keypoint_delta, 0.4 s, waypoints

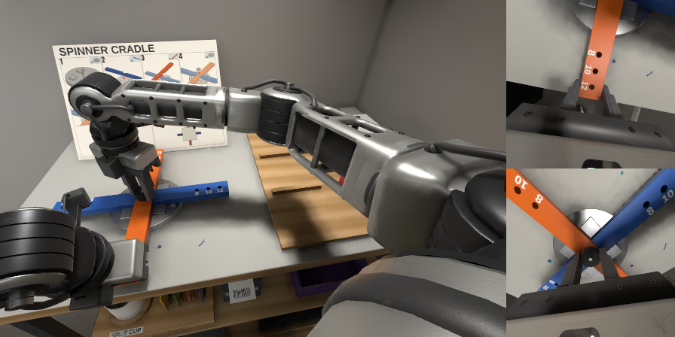R -237 350 339, 0 100 0, 93 0 -37, 32. L -205 374 173, -6 94 34, 98 0 19, 36. Base. Head -40 40. Camera 400, 0 64 76, 100 0 0

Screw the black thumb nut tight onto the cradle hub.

R500500500511500502490500499 L500500500466500494534500507 B500500500 E501500
